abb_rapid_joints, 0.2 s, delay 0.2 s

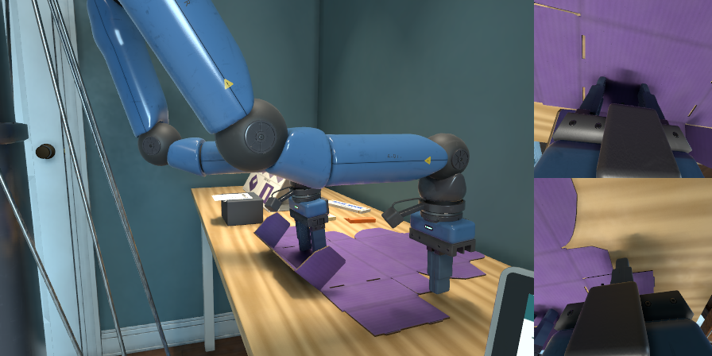R joints 3 24 65 1 -86 -3, 595 -244 28, 7 1 -100, -1 -100 -1, 0. L joints -29 11 83 -4 -87 29, 480 10 16, 14 0 -99, 1 -100 0, 60. Torso joints 719. Base. Camera 111 -692 309, 34 93 -16, 94 -35 0
T_ROB_R: MoveAbsJ [3.5,24.5,65.2,0.7,-85.5,-2.8], vmax, fine, tool0;
T_ROB_R: g_MoveTo 0.0;
T_ROB_L: MoveAbsJ [-29.0,11.0,82.6,-3.9,-86.7,29.3], vmax, fine, tool0;
T_ROB_L: g_MoveTo 60.2;
Set_torso [718.8];
Set_base [0.0,0.0,0.0];

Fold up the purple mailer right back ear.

T_ROB_R: MoveAbsJ [1.9,25.8,60.2,0.6,-81.9,-1.6], vmax, fine, tool0;
T_ROB_R: g_MoveTo 0.7;
T_ROB_L: MoveAbsJ [-29.0,10.8,81.3,-3.8,-85.3,29.1], vmax, fine, tool0;
T_ROB_L: g_MoveTo 60.3;
Set_base [0.1,0.0,0.0];
